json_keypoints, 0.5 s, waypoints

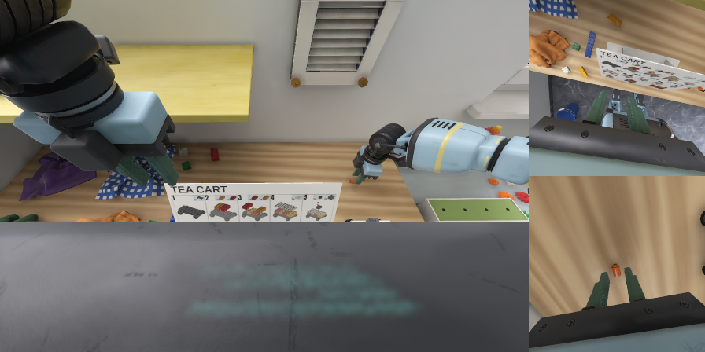R 487 -363 43, -1 -2 -100, -99 12 0, 28. L 259 162 403, 0 0 -100, 0 -100 0, 35. Base. Head 0 57. Camera 116 0 623, 55 0 -84, 0 -100 0
{"right": {"points": [488.1, -359.9, 163.1, 511.0, -365.7, 43.1, 463.6, -359.8, 43.2]}, "left": {"points": [259.0, 162.2, 522.5, 258.9, 134.4, 402.6, 258.7, 189.1, 402.4]}, "base": [0.0, 0.0, 0.000], "head": [0.001, 0.994]}

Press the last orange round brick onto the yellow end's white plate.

{"right": {"points": [478.7, -435.0, 158.2, 511.2, -370.0, 59.8, 463.7, -364.2, 59.6]}, "left": {"points": [259.1, 162.2, 522.6, 259.1, 134.4, 402.7, 258.8, 189.1, 402.5]}, "head": [0.002, 0.992]}
